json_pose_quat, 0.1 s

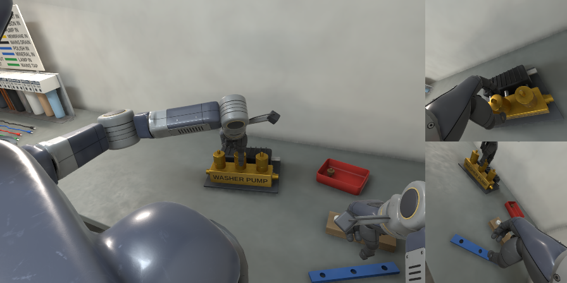R 446 -339 96, 0 0 -100, 84 54 0, 27, tips 15 26 124, 24 68 126, 6 68 125, -10 40 67, -21 39 60. L 617 26 106, 0 0 -100, -83 -56 0, 42, tips 16 -18 124, 24 -75 126, 7 -75 126, -10 -42 58, -22 -41 52. Base. Camera -1 -334 594, 69 51 -51, 54 -84 -11
{"right": {"position": [0.446, -0.339, 0.096], "rotation": [0.000, 0.479, 0.878, 0.000], "gripper": 0.027, "thumb": [0.015, 0.026, 0.124], "index": [0.024, 0.068, 0.126], "middle": [0.006, 0.068, 0.125], "ring": [-0.010, 0.040, 0.067], "little": [-0.021, 0.039, 0.060]}, "left": {"position": [0.617, 0.026, 0.106], "rotation": [0.002, -0.882, 0.471, 0.001], "gripper": 0.042, "thumb": [0.016, -0.018, 0.124], "index": [0.024, -0.075, 0.126], "middle": [0.007, -0.075, 0.126], "ring": [-0.010, -0.042, 0.058], "little": [-0.022, -0.041, 0.052]}, "base": [0.000, 0.000, 0.000]}

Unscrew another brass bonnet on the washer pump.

{"right": {"position": [0.447, -0.339, 0.096], "gripper": 0.026, "thumb": [0.015, 0.026, 0.125], "index": [0.023, 0.068, 0.126], "little": [-0.021, 0.039, 0.059]}, "left": {"position": [0.618, 0.025, 0.106], "rotation": [-0.002, -0.751, 0.660, 0.000], "gripper": 0.044, "index": [0.023, -0.076, 0.126], "ring": [-0.010, -0.042, 0.061], "little": [-0.021, -0.041, 0.056]}}
